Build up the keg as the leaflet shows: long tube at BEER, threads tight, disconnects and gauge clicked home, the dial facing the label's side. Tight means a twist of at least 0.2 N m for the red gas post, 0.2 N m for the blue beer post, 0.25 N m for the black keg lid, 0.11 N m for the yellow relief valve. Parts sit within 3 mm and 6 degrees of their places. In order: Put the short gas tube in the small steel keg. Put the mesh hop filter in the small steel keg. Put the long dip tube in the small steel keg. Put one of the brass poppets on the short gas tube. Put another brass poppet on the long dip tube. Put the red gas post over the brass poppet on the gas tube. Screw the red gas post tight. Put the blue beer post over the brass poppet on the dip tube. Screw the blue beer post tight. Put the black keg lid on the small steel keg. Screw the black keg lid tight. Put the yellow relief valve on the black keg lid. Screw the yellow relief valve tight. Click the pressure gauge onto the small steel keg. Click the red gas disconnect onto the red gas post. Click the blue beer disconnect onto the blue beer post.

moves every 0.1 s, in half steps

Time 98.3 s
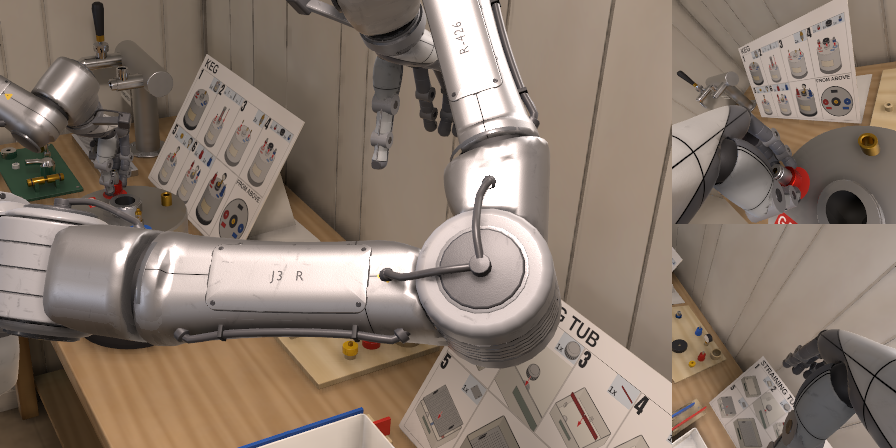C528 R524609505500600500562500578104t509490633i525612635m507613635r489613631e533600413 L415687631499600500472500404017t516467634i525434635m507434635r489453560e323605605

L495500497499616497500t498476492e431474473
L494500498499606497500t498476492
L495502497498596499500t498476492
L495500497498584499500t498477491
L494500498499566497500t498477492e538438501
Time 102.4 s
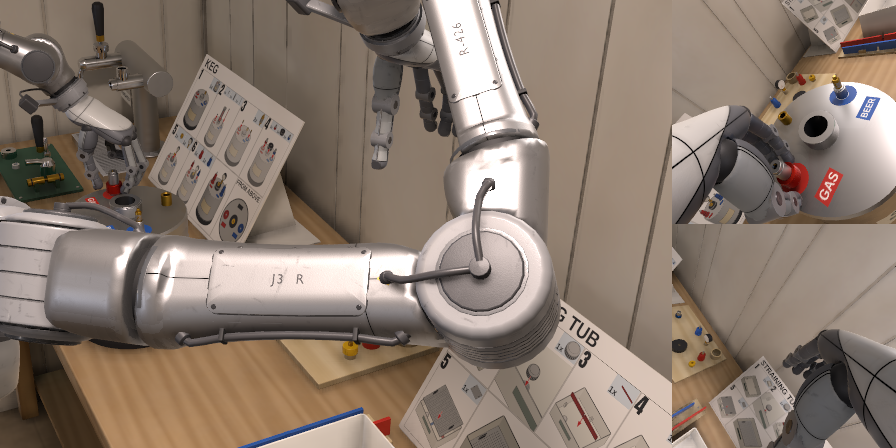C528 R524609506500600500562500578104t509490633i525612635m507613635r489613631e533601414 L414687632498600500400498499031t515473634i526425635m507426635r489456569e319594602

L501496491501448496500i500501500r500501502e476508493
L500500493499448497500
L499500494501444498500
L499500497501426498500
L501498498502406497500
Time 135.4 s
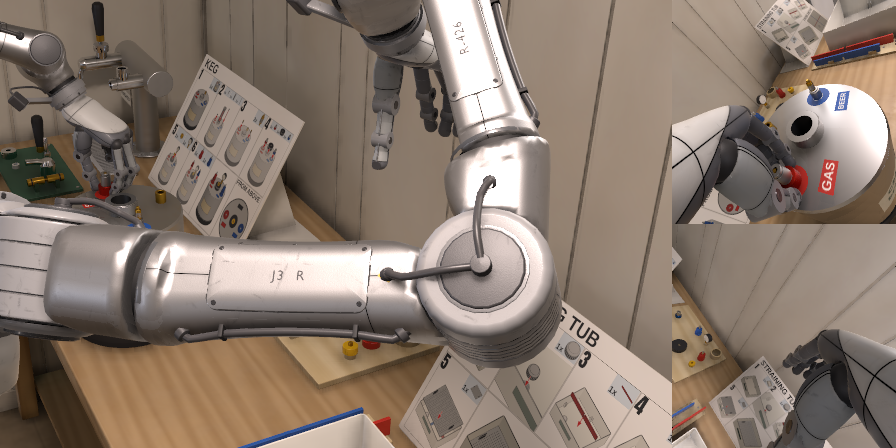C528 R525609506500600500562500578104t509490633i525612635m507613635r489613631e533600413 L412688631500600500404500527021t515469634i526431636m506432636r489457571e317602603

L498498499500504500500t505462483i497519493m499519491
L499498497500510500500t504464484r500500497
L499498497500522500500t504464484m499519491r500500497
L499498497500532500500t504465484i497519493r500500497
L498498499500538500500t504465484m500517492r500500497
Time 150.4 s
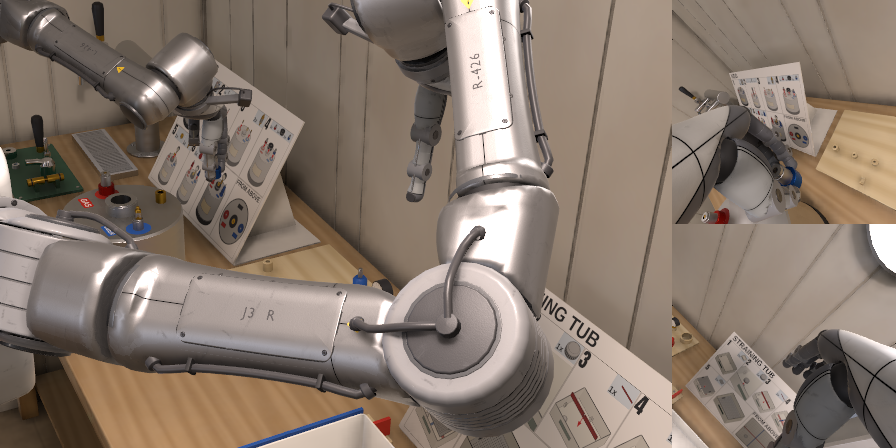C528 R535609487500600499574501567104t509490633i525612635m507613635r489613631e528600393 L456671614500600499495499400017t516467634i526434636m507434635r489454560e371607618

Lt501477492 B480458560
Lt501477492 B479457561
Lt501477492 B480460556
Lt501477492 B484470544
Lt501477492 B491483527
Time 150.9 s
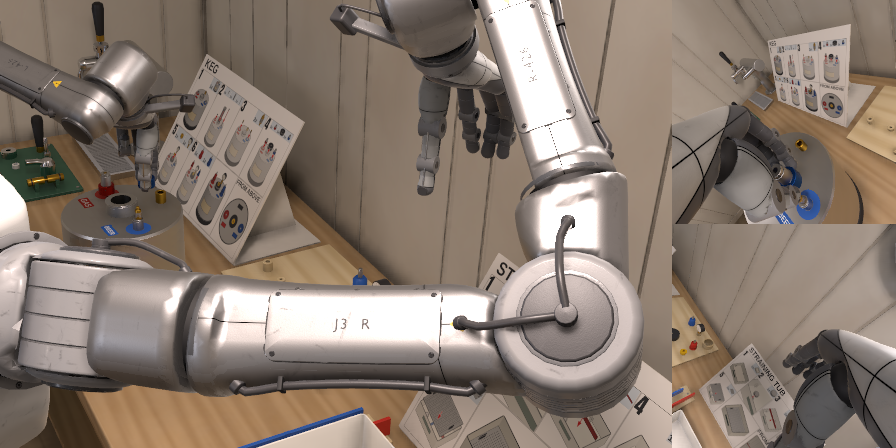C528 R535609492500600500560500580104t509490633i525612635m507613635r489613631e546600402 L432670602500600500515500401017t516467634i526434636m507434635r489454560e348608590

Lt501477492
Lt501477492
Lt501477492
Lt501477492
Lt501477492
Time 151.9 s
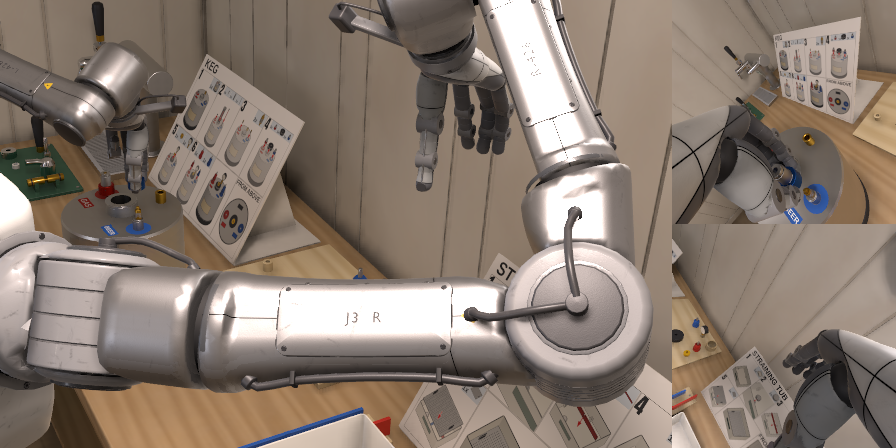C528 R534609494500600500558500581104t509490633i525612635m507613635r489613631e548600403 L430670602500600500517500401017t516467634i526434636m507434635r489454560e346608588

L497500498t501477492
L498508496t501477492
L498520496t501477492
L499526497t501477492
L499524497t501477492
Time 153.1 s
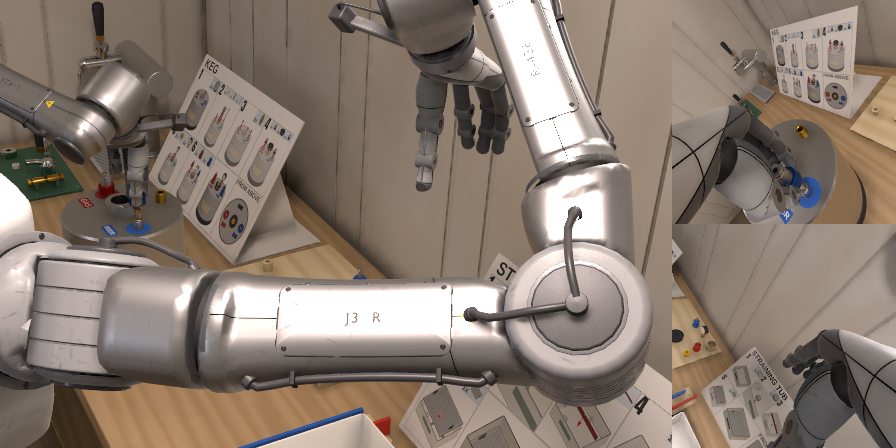C528 R534609494500600500558500581104t509490633i525612635m507613635r489613631e547600403 L430677601500600500517500401017t516467634i526434636m507434635r489454560e346612588

Lt501477492
Lt501477492
Lt501477492
L496500499t501477492
L494504498t501477492
L494504498t501477492
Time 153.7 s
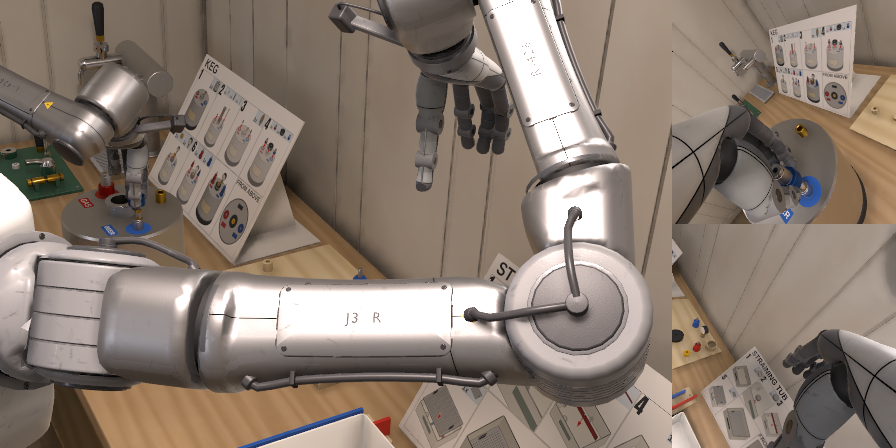C528 R534609494500600500558500581104t509490633i525612635m507613635r489613631e547600403 L430678601500600500516500401017t516467634i526434636m507434635r489454560e346612588

L496504499t501477492
L498504499t501477492
L498506499t501477492
L498508499t501477492
L498510499t501477492
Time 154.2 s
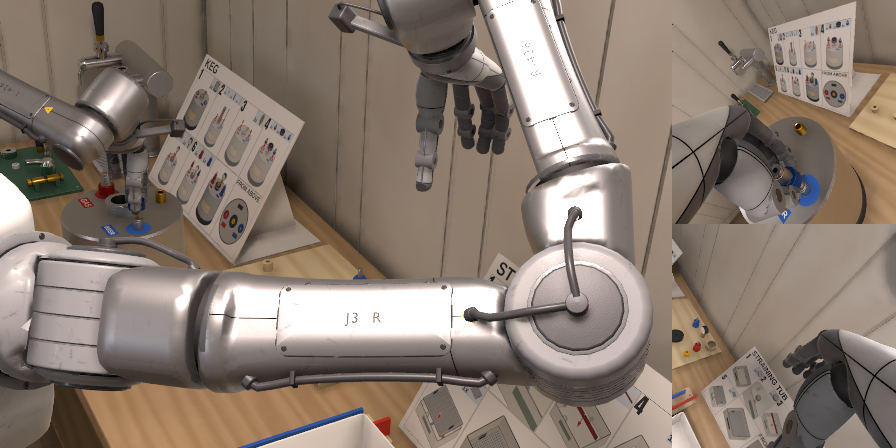C528 R534609494500600500558500581104t509490633i525612635m507613635r489613631e547600403 L430679601500600500516500401017t516467634i526434636m507434635r489454560e346613588

L498510499t501477492
L497510498t501477492
L497510498t501477492
L498510499t501477492
L498510499t501477492
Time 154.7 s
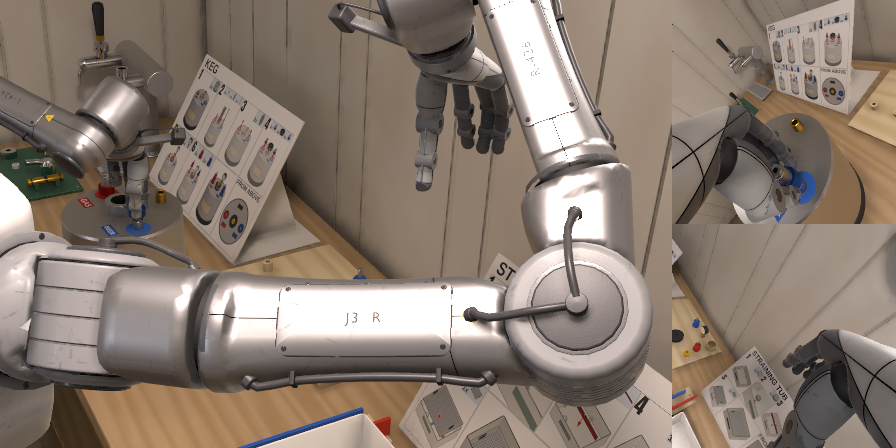C528 R534609494500600500558500581104t509490633i525612635m507613635r489613631e547600403 L430683601500600500516500401017t516467634i526434636m507434635r489454560e346615588

L498510499t501477492
L498510499t500477492
L497508498t500477492
L497508498t500477492
L497510501t500477492
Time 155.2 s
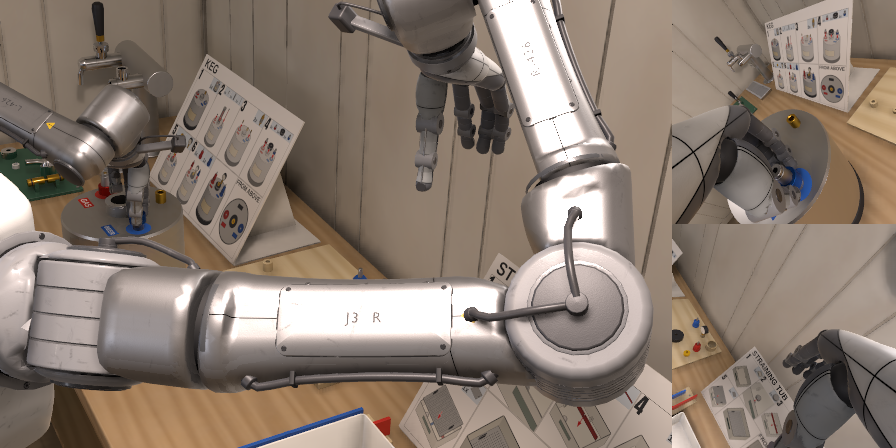C528 R534609494500600500558500581104t509490633i525612635m507613635r489613631e547600403 L430685601500600500516500401017t516467634i526434636m507434635r489454560e347617588

L497510501t500477492
L498506499t500477492
Lt500477492e504500501
L497502498t500477492
Lt500477492
Lt500477492
Lt500477492
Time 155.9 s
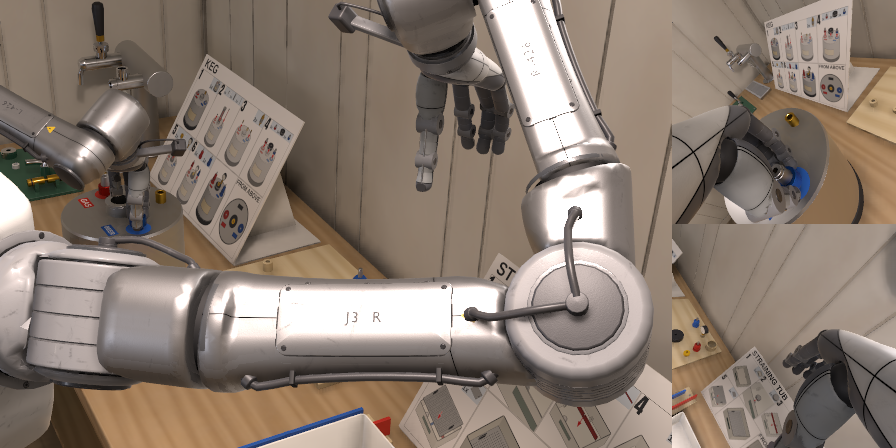C528 R534609494500600500558500581104t509490633i525612635m507613635r489613631e547600403 L430686601500600500516500401017t516467634i526434636m507434635r489454560e347617588

L498502499500510500500t500477492
L497502498500526500500t500477492
L497502498500546500500t500477492e463486494
L497502498500566500500t500477492
L497502498498590499500t500477492
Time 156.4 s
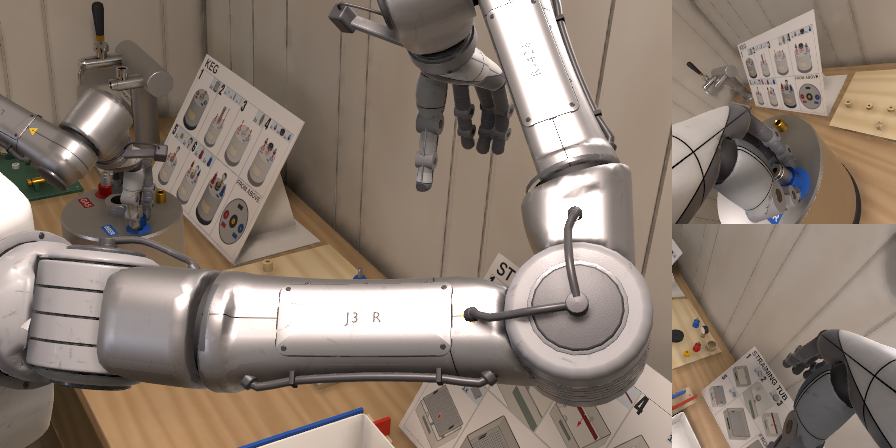C528 R534609494500600500558500581104t509490633i525612635m507613635r489613631e547600403 L430686601500600501486501401017t516467634i526434636m507434635r489454560e339615587

L497502498498610499500t500477492
L495502497498618499500t500476492m500511495e421464474
L495502497498618499500t500477492
L495502497499600497500t500477492i497515495
L495502497499580497500t500477492
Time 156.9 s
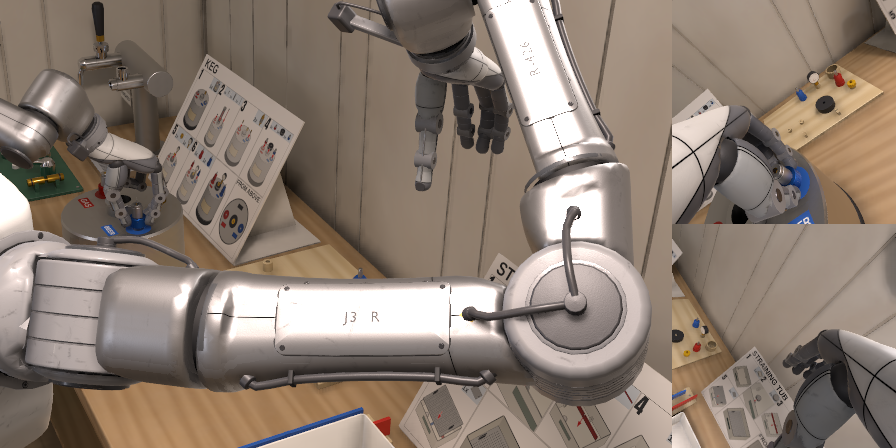C528 R534609494500600500558500581104t509490633i525612635m507613635r489613631e548600403 L430687602499600500414499450017t516467634i526434636m507433635r489454560e324605582

L495502497498570499500t500477492e529442503
L496502499498564499500t500477492
L496502499500560500500t500477492
L496500499502556501500t500477492e525504509
L496500499499556502500t500477492e511548512
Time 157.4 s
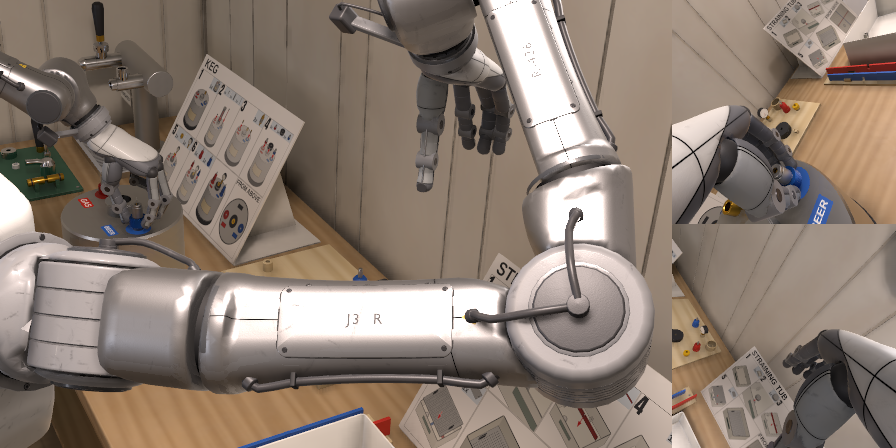C528 R535609493500600500558500581104t509490633i525612635m507613635r489613631e548600403 L430687602500600501400500507017t516467634i526434636m507433635r489454560e330595583

L496502499499560502500t500477492
L496502499499582502500t500477492
L496500499499602502500t500477492
L496500499499614502500t500477492
L496500499499620502500t500477492e609542520
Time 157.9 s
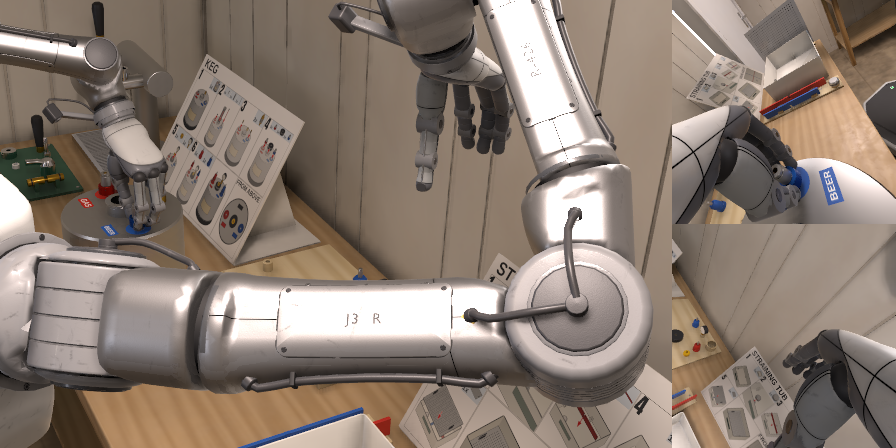C528 R535609494500600500558500581104t509490633i525612635m507613635r489613631e548600403 L430687602501600501438500578017t516467634i526434636m507433635r489454560e342610587

L496500499501620503500t500477492
L496500499501612503500t500477492e611520510
L496500499501572503500t500477492
L496500499501530503500t500477492
Lt500477491
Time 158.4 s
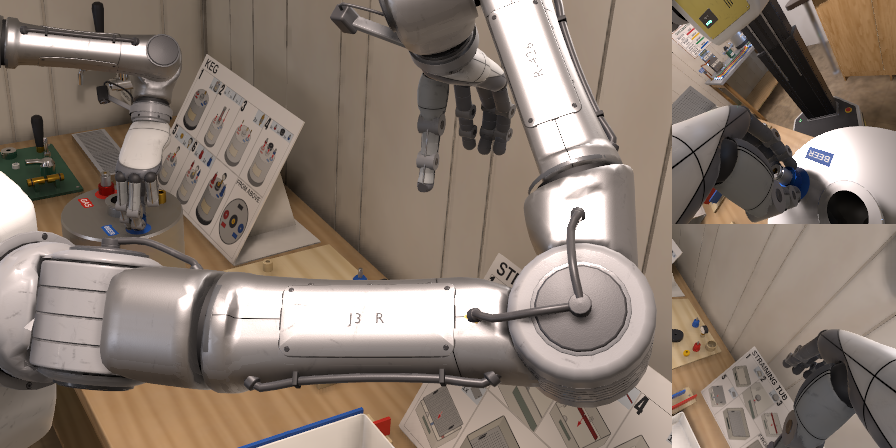C528 R535609494500600500558500581104t509490633i525612635m507613635r489613631e547600403 L430687602501600500507500600017t516467634i526434636m507434635r489454560e361614589

Lt500476491
Lt500482494i498511496m499508496
L494500501502498501500t500494499i499503499m500503499
L494500501502492501500t500500501i500499500m500499500
L496498499500476500500t500501500
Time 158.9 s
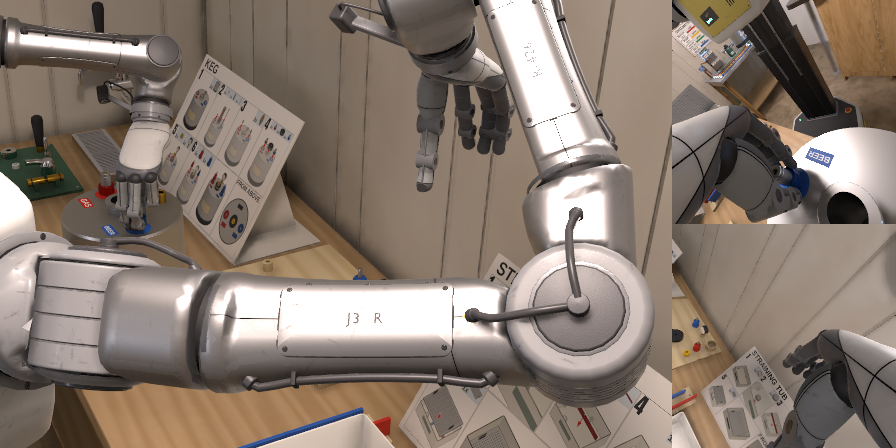C528 R535609494500600500558500581104t509490633i525612635m507613635r489613631e547600403 L430687601500600500505500600020t515469635i526433636m507433635r489454560e361614589

L496500499500456500500i500499500m500499500
L496500499500428500500t500500499i500499500m500499500e445490497
L496498499501404498500t500502500i500497500m500497500
L496498499501392498500t499505500i500492500m500494500r500501503e404476486
L496498499499388497500t499504500i499493499r500501506
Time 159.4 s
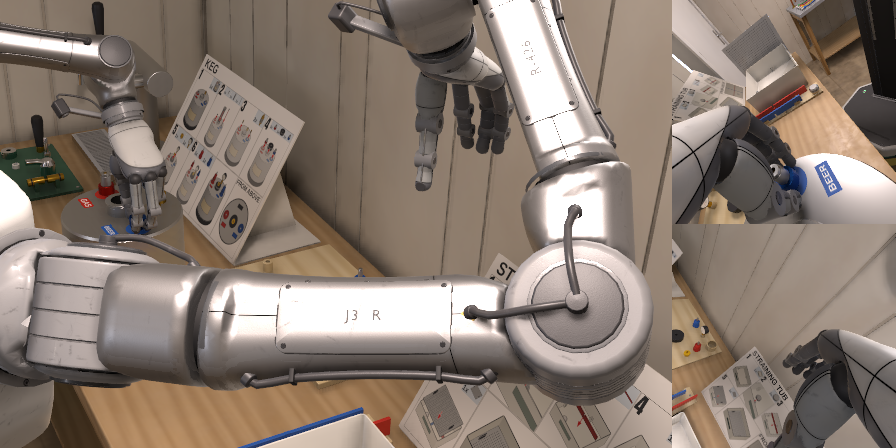C528 R534609494500600500558500581104t509490633i525612635m507613635r489613631e547600402 L429687602498600500435499576029t515473634i526428636m507427635r489454561e344610588

L497496501499392497500t500501500i500496500r500501507e422458479
L497498501502396497500m499500500r500501506
L499496497502410497500i500501500r500501505e460444480
L501494496501428496500r500501504
L499496494501438496500
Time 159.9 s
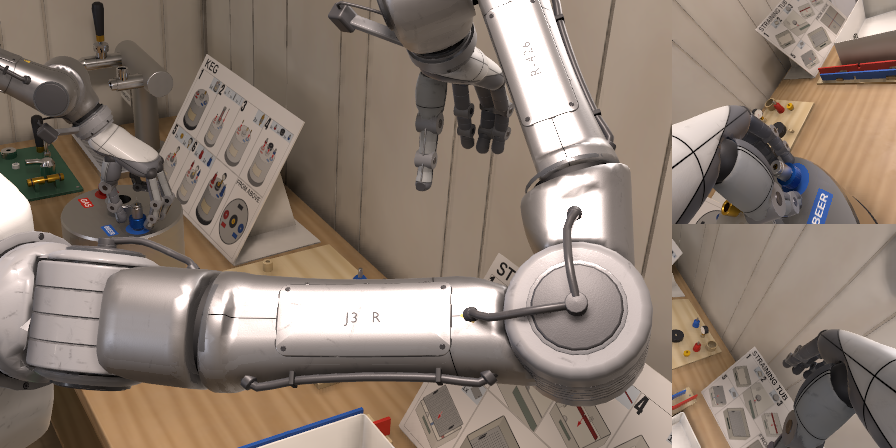C528 R534609494500600500558500581104t509490633i525612635m507613635r489613631e548600403 L429687602498600500400498507030t515472634i526426635m506426635r489456571e330597583

L500498493501438496500e471520493
L500498493501434496500
L499498494502428497500
L499498497502420497500
L502498497502406497500
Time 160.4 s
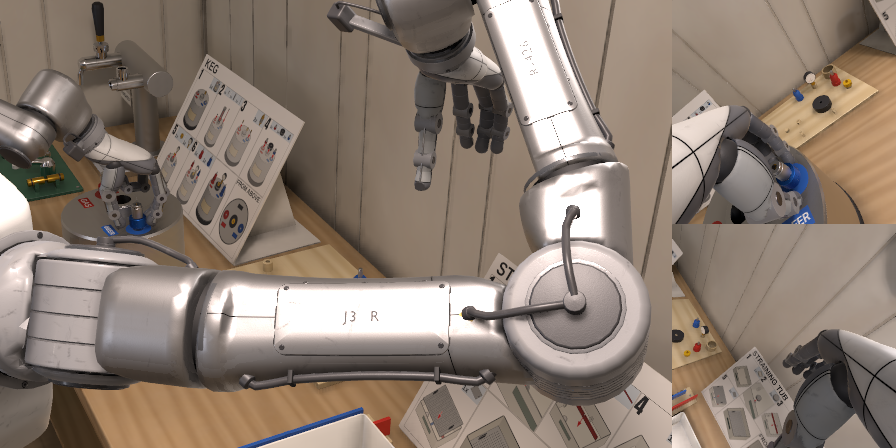C528 R534609494500600500558500581104t509490633i525612635m507613635r489613631e547600403 L429687601499600500416499445030t515472634i526426635m506426635r489456571e323607582

L504498498501394498500e540550520
L504496498501388498500
L504496498503388499500e591534530
L502498497503388499500
L502498497502402501500
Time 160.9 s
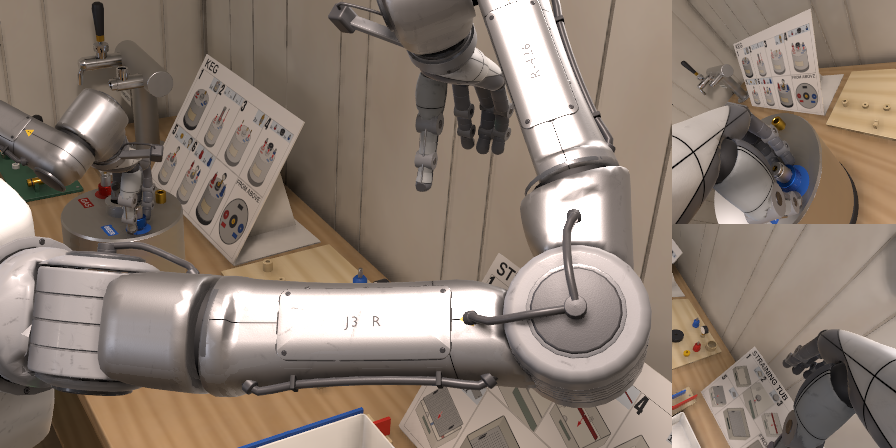C528 R534609494500600500558500581104t509490633i525612635m507613635r489613631e548601403 L429687601501600499491499400030t515472634i526426635m506426635r489456571e339617587

L501494498503442502500
hold
L497498498
hold
Lt500498500i500502500m500502500
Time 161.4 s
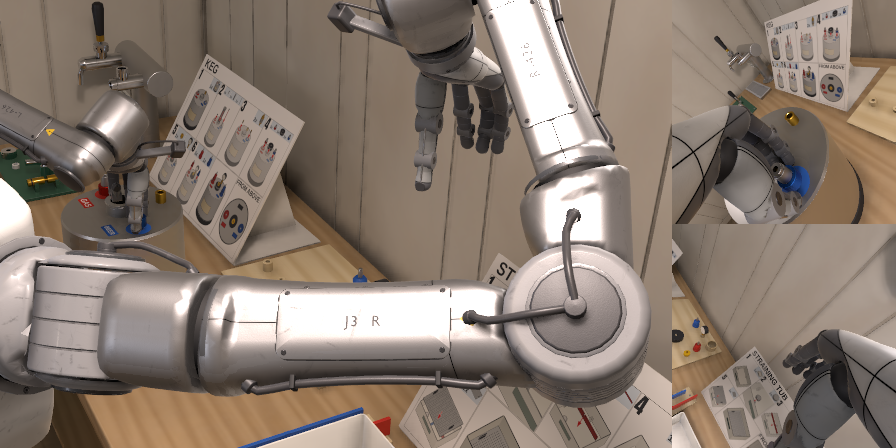C528 R534609494500600500558500581104t509490633i525612635m507613635r489613631e548601403 L429687601500600501516501401030t515472634i526426635m506426635r489456571e346620588

Lt501495500i500506500m500506500
Lt501492500i500509500m500509500
L498498499498502499500t501496500i500505500m500505500
L498498499498504499500t500500499i500501500m500501500
L497498498500506500500t501491497i499505498m500504497r500500499
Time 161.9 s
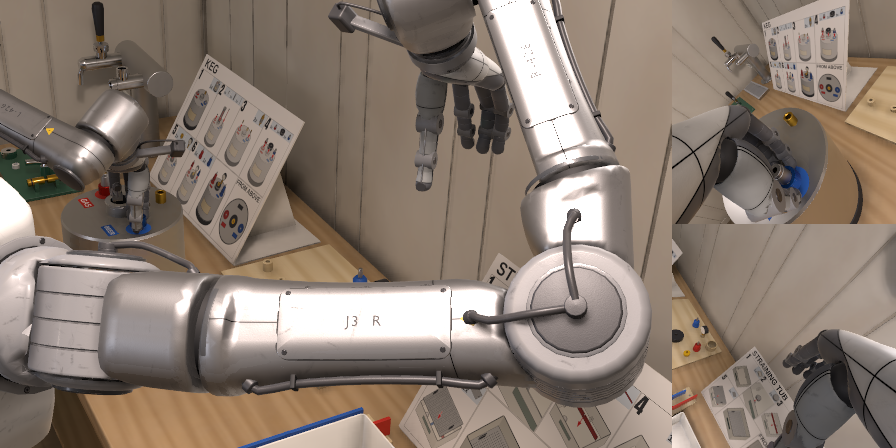C528 R534609494500600500558500581104t509490633i525612635m507613635r489613631e548601403 L430687601500600500515500401021t515469634i526432636m506432636r489456571e346619588

L497500498500514500500t502482494i498509497m500509496r500500497
L498498499500532500500t502476492i498512496m500511495
L497498498500556500500t502478493r500500497
L497498498500582500500t502478493i498512496r500500497e430478487
L497498498498598499500t502479493r500500497
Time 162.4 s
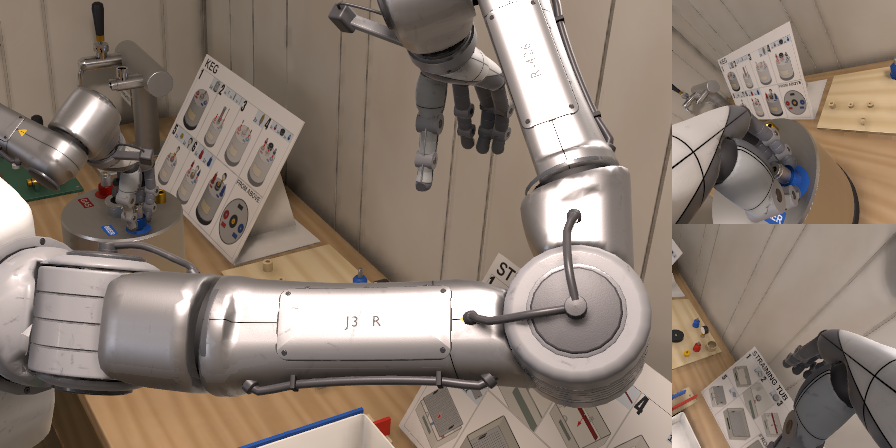C528 R534609494500600500558500581104t509490633i525612635m507613635r489613631e548601403 L429687601499600500467500406017t516466633i526433635m507433635r489456566e336617586

L497498498499606497500t502479493m499511496r500500497
L497498498499608497500t502479493r500499497e436462477
L495498497499606497500t502479493r500499497
L497500498498598499500t501479493r500499497
L497500498498582499500t501480493e517438499
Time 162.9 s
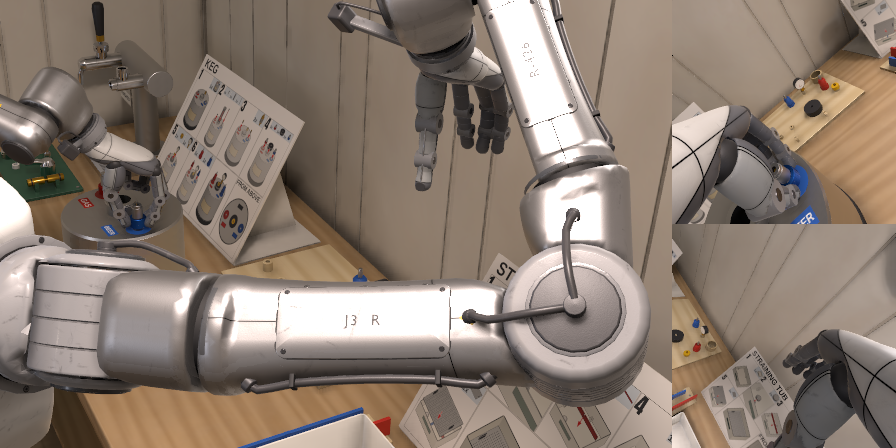C528 R534609494500600500558500581104t509490633i525612635m507613635r489613631e548601403 L429687601499600500407499462017t516466633i525432635m506433635r489455562e323606582

L496498499498568499500t501480493r500499498
L496498499498560499500t501480493
L496500502500560500500t501480493r500499499e529496510
L497498501499566502500t501480493e517546514
L496498499497574501500t501480493
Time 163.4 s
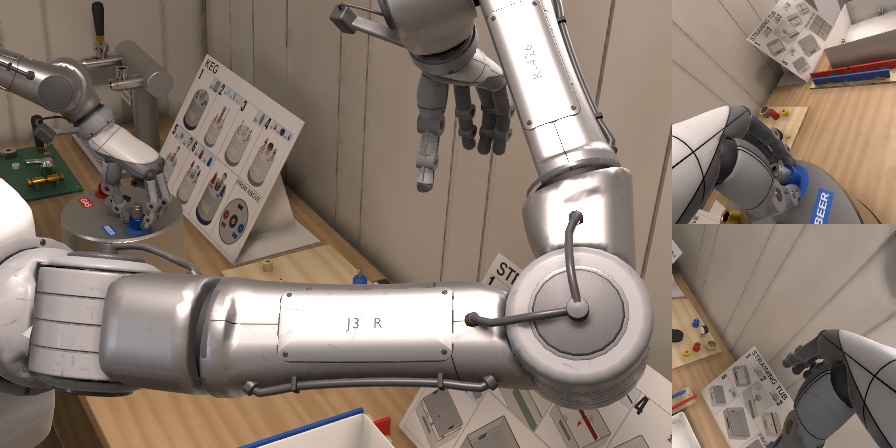C528 R535609493500600500558500581104t509490633i525612635m507613635r489613631e548601403 L429687602500600501402499520017t516466633i525432635m506433635r489454560e329601583

L496500499497584501500t500480493
L497498498499596502500t500480493
L497498498499604502500t500481494
L497498498498608503500t500480493
L497498498498608503500t500480493e611530517
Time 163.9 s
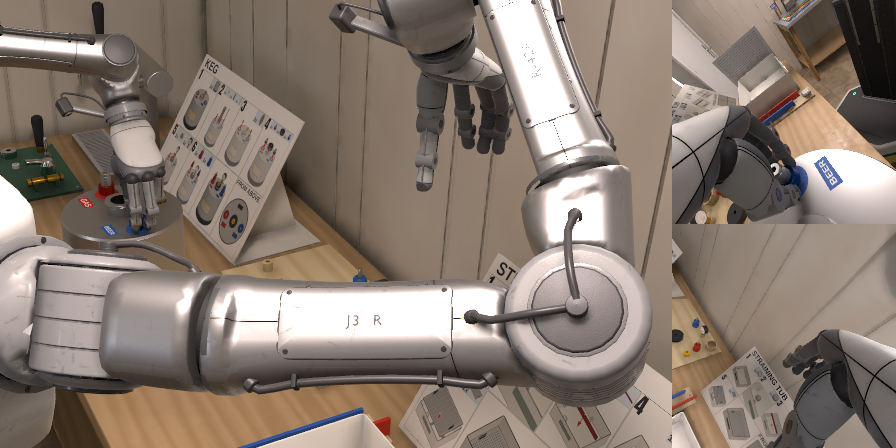C528 R535609494500600500558500581104t509490633i525612635m507613635r489613631e548601403 L429687602501600500461500592017t516466634i525432635m506433635r489454560e345614588

L498500499501608503500t500480493
L496498499501584503500t500480493e590502505
L496498499501542503500t500480493
L496498499501512503500t500479493
Lt499480493
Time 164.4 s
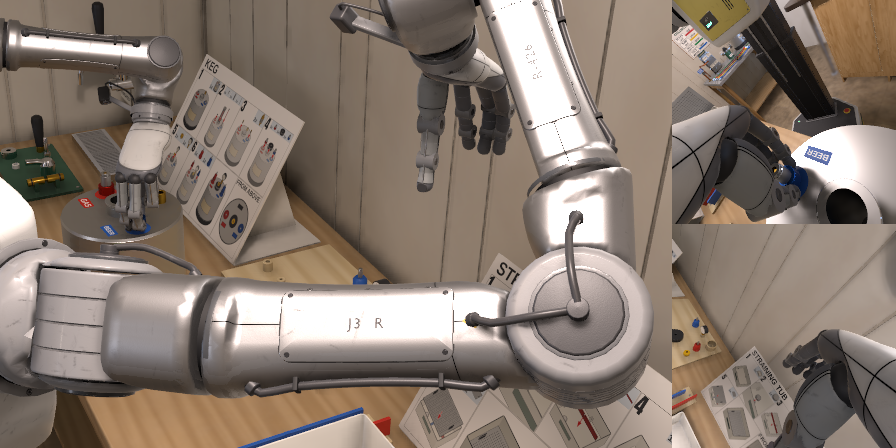C528 R535609494500600500558500581104t509490633i525612635m507613635r489613631e548601403 L430687602500600499509501600017t516466634i525432635m506433635r489454560e361615589

Lt499480493
Lt499490497i499506498m500506498
L496498499500496500500t500501500i500501500m500501500
L496498499501486498500i500499500m500499500
L496498499501468498500
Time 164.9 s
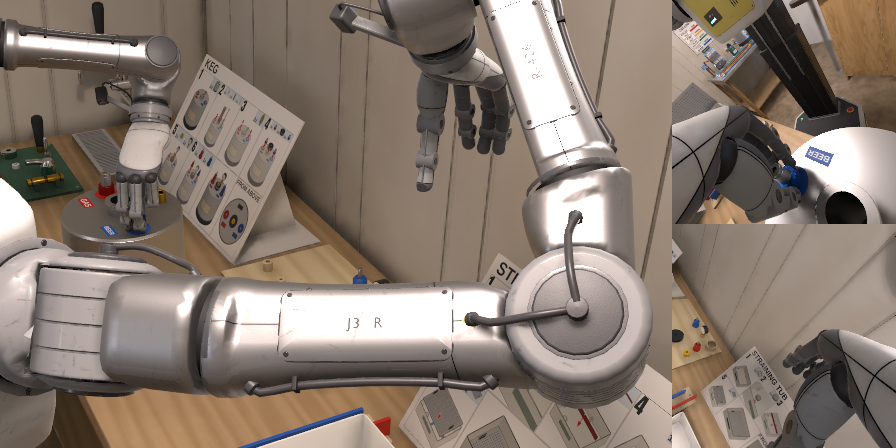C528 R535609494500600500558500581104t509490633i525612635m507613635r489613631e548601403 L429687602500600500502500600021t516468634i525431636m506432636r489454560e360615589

L496500499500442500500t500500499i500499500m500499500
L496500499500414500500t500501500i500499500e433484496
L496498499501394498500t499503500i500496500m500496500
L497496498501388498500i500496499m500496499
L497498498499388497500t500502500e412464480
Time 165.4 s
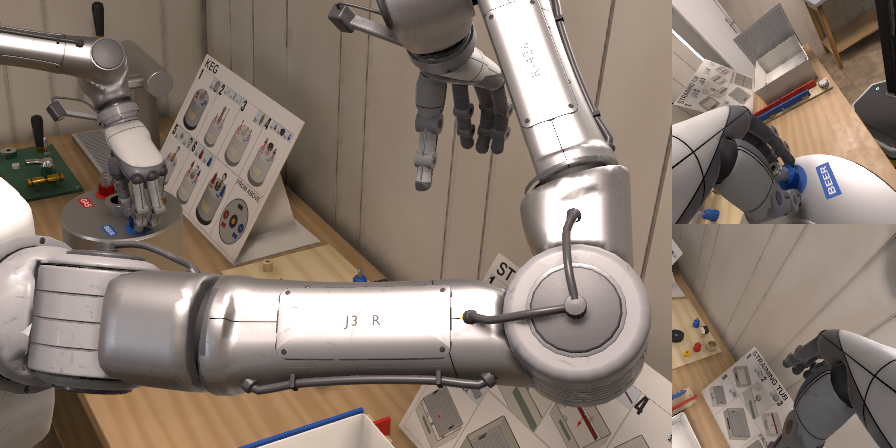C528 R534609494500600500558500581104t509490633i525612635m507613635r489613631e548601403 L429687602498600500428498569028t515471634i525427635m506427635r489454560e341610587

L497498498499392497500i500499500m500498499r500501502
L498496499501402496500t500501500m501499500r500502505
L501496496501420496500r500501506e471446483
L501496496501432496500r500501505
L502496494501438496500e471500490
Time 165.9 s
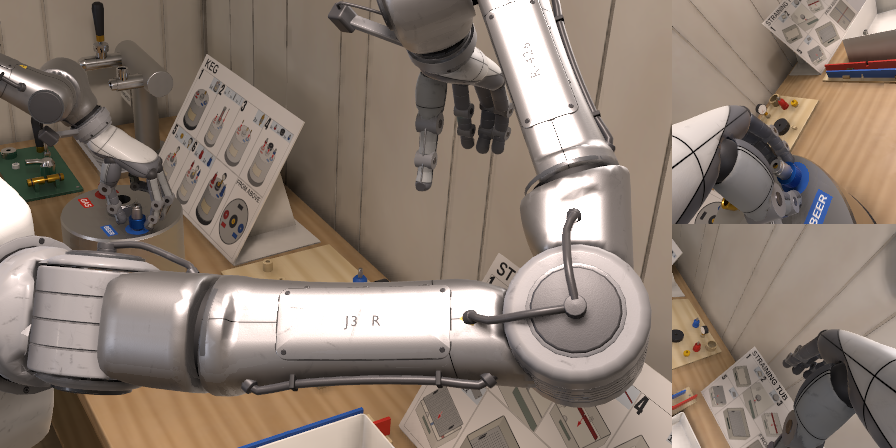C528 R534609494500600500558500581104t509490633i525612635m507613635r489613631e548601403 L429687602498600500400498501030t515472634i525426635m507426635r489456567e330597583

L501496491501434496500
L498498492501428496500r500501502
L499498494502422497500r500501503
L502498497502412497500
L505496496502400497500r500500502
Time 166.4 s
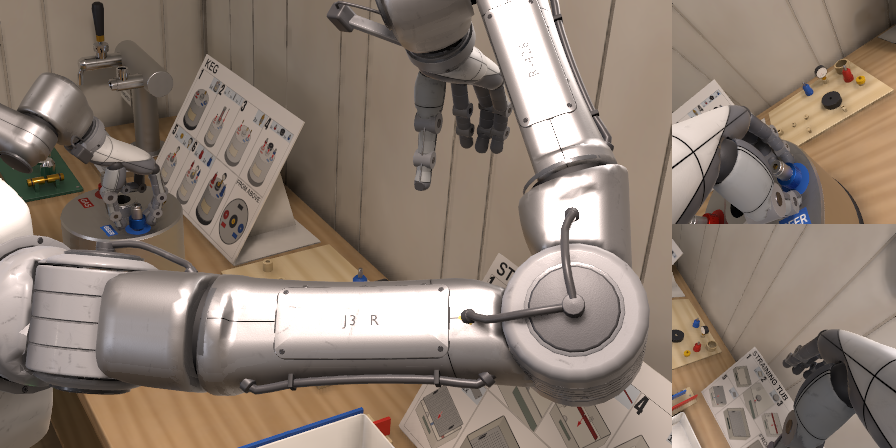C528 R534609494500600500558500581104t509490633i525612635m507613635r489613631e548601403 L429687602499600500423499436030t515472634i525426635m507426635r489457570e323609582

L505496496502390497500e559542523
L504496498501388498500r500500501
L502498497501390498500
L502498497502392501500e603532523
L501498496502424501500
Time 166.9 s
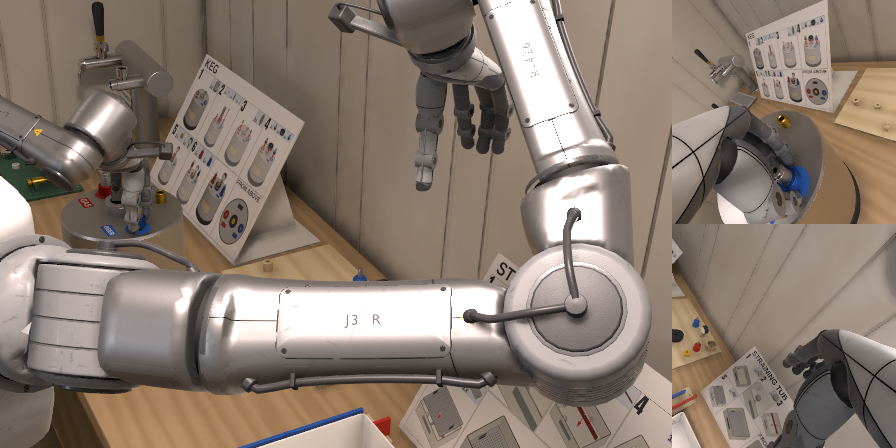C528 R534609494500600500558500581104t509490633i525612635m507613635r489613631e548601403 L430687602501600500509499400029t515472634i525426635m507427635r489457571e342619588

L501496496502466501500
hold
hold
Li500501500m500501500
L498500499500502500500t500497501i500505500m500504500
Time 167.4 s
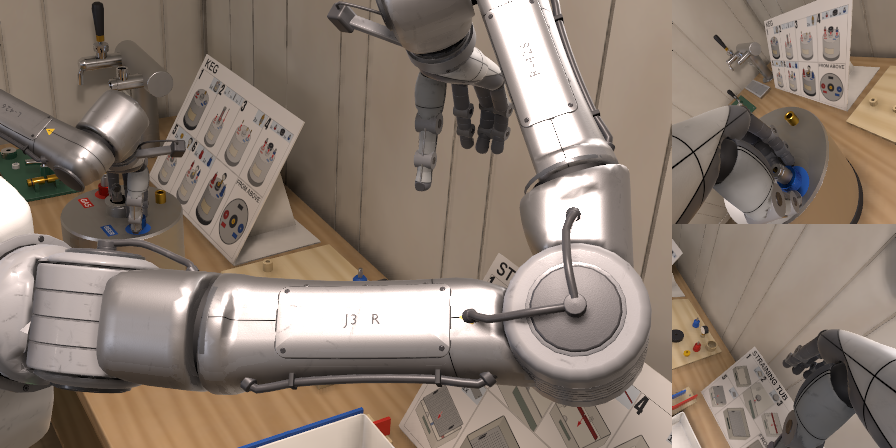C528 R534609494500600500558500581104t509490633i525612635m507613635r489613631e547601403 L429687601500600500516500401029t515472634i525427635m507427635r489457571e346619588

Lt501494501i500508500m500508500
L498500499500502500500t501491500i500505500
L497498501500506500500t501495500i500505500m500505500
L498498499500512500500t500494498i500503499m500502499
L498498499500528500500t501485495i499507497m500505497r500499498
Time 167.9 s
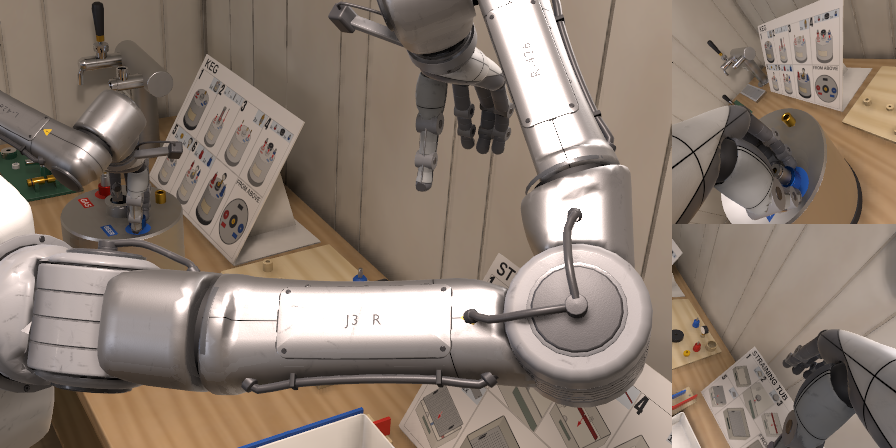C528 R534609494500600500558500581104t509490633i525612635m507613635r489613631e548601403 L430687601500600500509500400020t515468635i526433636m507432636r489457571e345619588

L497500498500550500500t502476491i498511496m500509495r500500497e457488493
L496498499500576500500t502475491i498511496m500510495r500500497
L496498499500596500500t502476492i498512497m500511496r500500497e420472480
L496498499499608497500t502477492i498512496r500500497
L496498499499608497500t502477492r500500497
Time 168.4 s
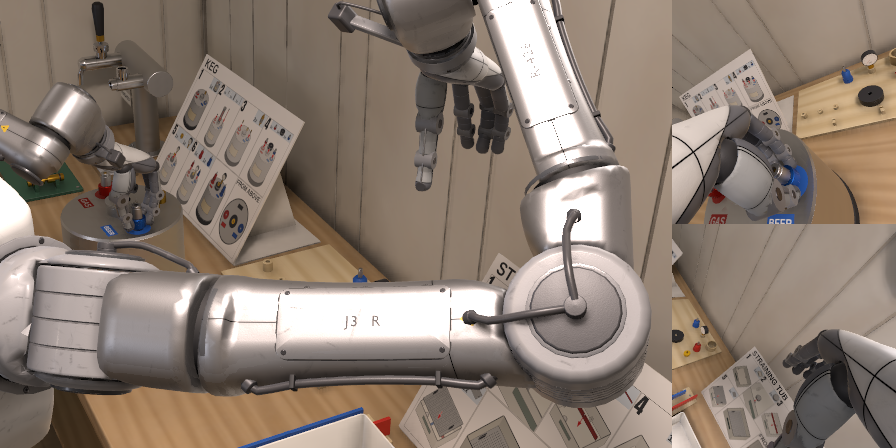C528 R534609494500600500558500581104t509490633i525612635m507613635r489613631e548601403 L429687601499600500437499423017t516466634i526433635m507432635r489456566e329614584

L496498499499604497500t502477492r500500497
L496498499498602499500t502477492r500499497e483442489
L496498499497588498500t502477492m499511495r500499497
L497498501498568496500t502478492e534434503
L496498502499558497500t502478492r500499498
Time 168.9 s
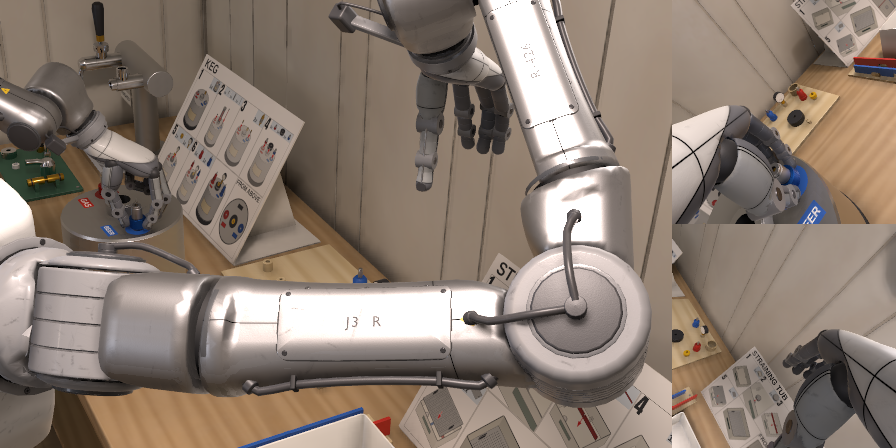C528 R534609494500600500558500581104t509490633i525612635m507613635r489613631e548601403 L429687601500600500401500489017t516466634i526433635m506432635r489455562e326600582

L496498502502558501500t502477492e535476509
L496498502502564501500t502478492r500499499e524532514
L497498501499572502500t502478493r500499499e516566516
L497498501497580501500t501478493
L497498501497592501500t501478492
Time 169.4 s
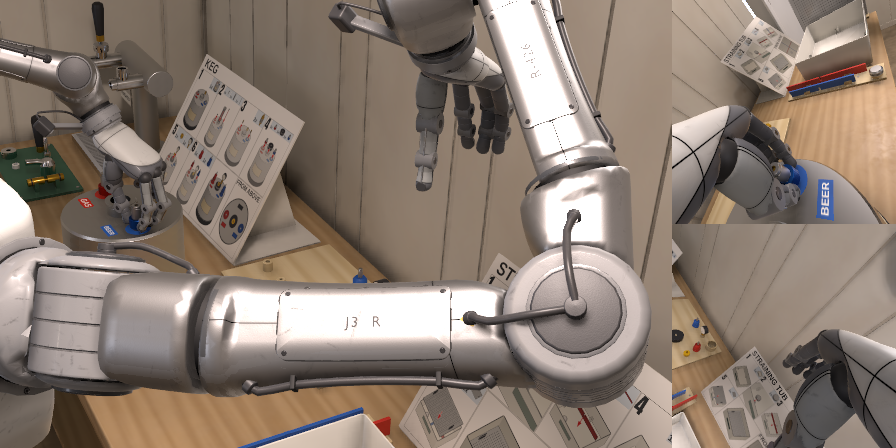C528 R534609494500600500558500581104t509490633i525612635m507613635r489613631e548601403 L429687602500600501414500551017t516465634i526432635m506432635r489454560e332606585

L497498501499602502500t501479492
L498498499499608502500t501479492m500512495e601540525
L498498499499610502500t501479492
L498498499499610502500t501479492e612522512
L498498499501594503500t501479492
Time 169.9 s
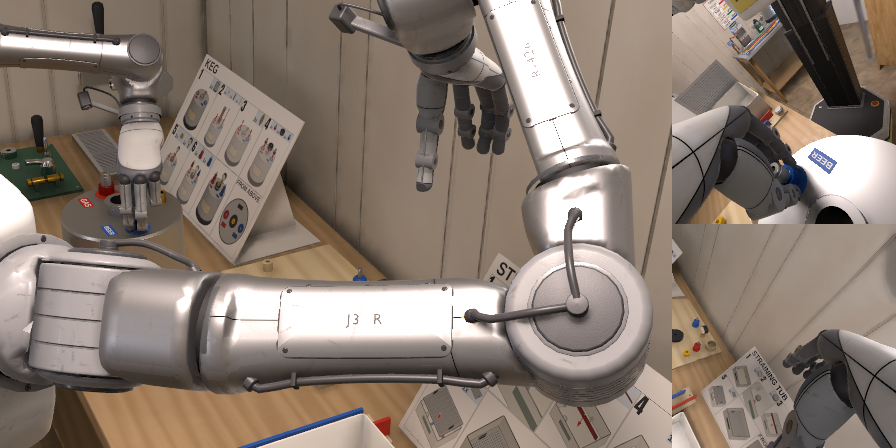C528 R535609494500600500558500581104t509490633i525612635m507613635r489613631e548601403 L429688602501600500492500600017t516465634i526433635m507432635r489454560e354615589

L498496499501556503500t501479492
L496496499501520503500t501478492
Lt501478492
Lt501478492
L497498498500500500500t501478492
Lt501478492
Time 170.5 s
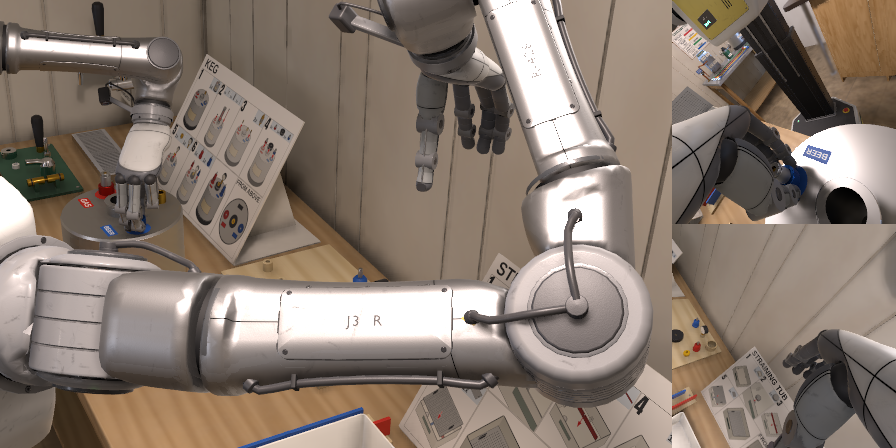C528 R535609494500600500558500581104t509490633i525612635m507613635r489613631e547601403 L430687602500600500509500600017t516466634i526433635m507432635r489454560e361616589

Lt501478492
Lt501478492
Lt501478492
Lt501478492
Lt501478492
Lt501478492
Lt501481494i498511497m500510496
L496498499500498500500t500492498i499504499m500504499
L496498499500494500500t500501500i500499500m500499500
L496498499500480500500
L496498499500462500500i500499500
L496498499500434500500t500500499i500499500m500499500
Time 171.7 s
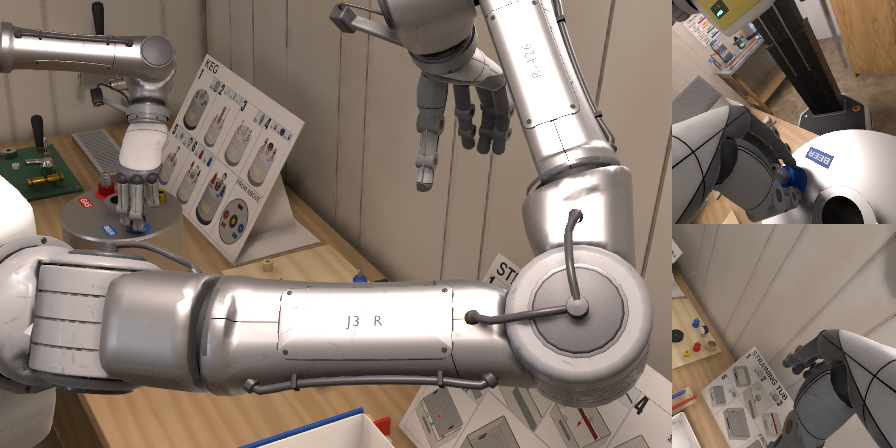C528 R535609494500600500558500581104t509490633i525612635m507613635r489613631e548601403 L429687602500600500499500600021t515468634i526431635m507430635r489454560e357616589

L496498499501408498500t500501500i500498500m500498500e422482494
L497498498501394498500t499504500i500496500m500496500
L497496498501390498500m500496499
L497496498501392498500m500498499r500500501e415466479
L497498498502396497500m500501500r500502505
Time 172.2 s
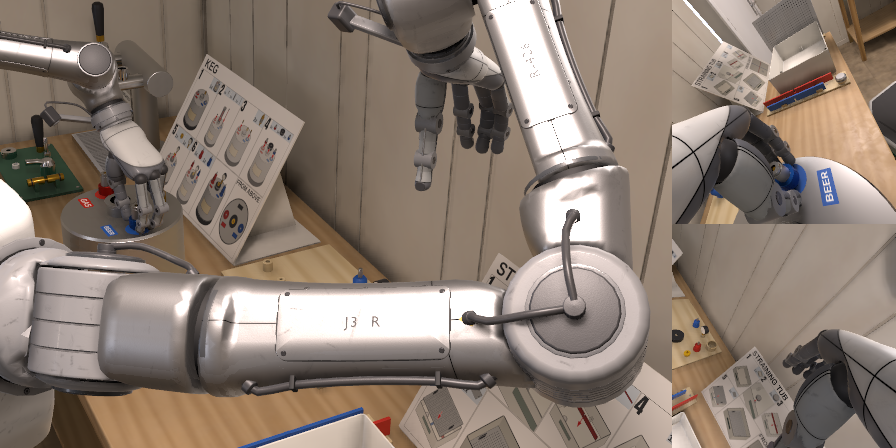C528 R534609494500600500558500581104t509490633i525612635m507613635r489613631e548601403 L429688602498600500418498557029t515472634i526427635m507425635r489454560e335609586

L499498497501408496500m500501501r500501506e451444479
L501496496501424496500r500501506
L501496498501434496500r500501505
L501498496502438497500e481494492
L500498493502436497500r500501503
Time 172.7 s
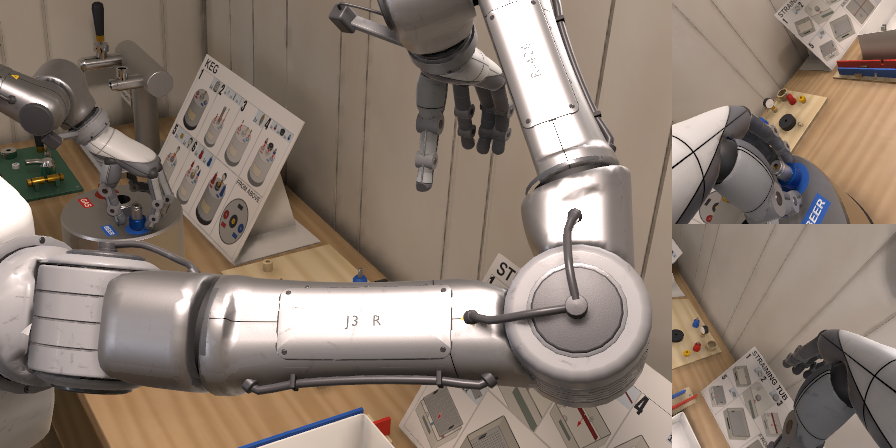C528 R535609494500600500558500581104t509490633i525612635m507613635r489613631e548601403 L429688602498600499400498497029t515472634i526427636m507426635r489456568e326599582

L500498493502430497500
L499498497502424497500r500500502
L501498498501410498500
L503498499501398498500e537546517
L504498498503390499500
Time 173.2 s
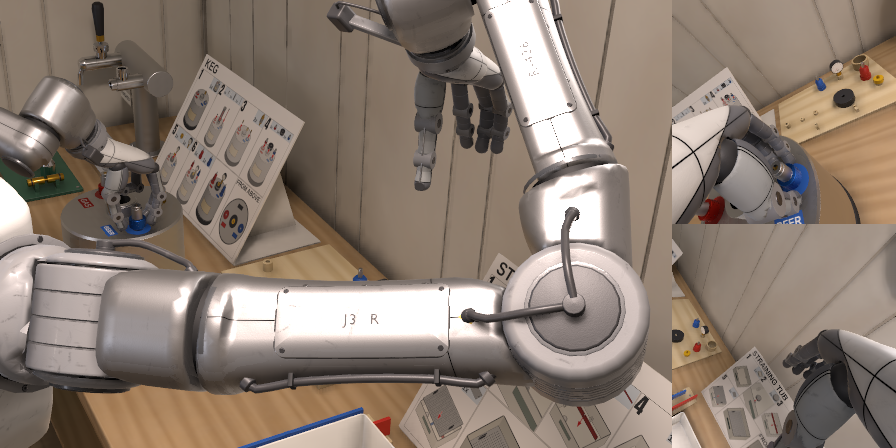C528 R534609494500600500558500581104t509490633i525612635m507613635r489613631e548601403 L429688601499600498433498425029t515472634i526427636m507426635r489456571e326611583

L504496498503390499500e584534530
L502498497503390499500
L501498498503396502500e601524522
L501496498502434504500
L501496498502474504500
